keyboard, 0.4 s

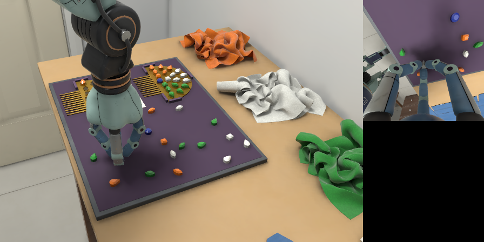R -97 486 496, 0 100 0, 92 0 -40, 9, tips 0 -13 147, 11 7 146, -11 6 147. Base. Camera 1335, 2 63 77, 100 -3 0

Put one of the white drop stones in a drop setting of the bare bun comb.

> a13 r9 w57 e11 x9
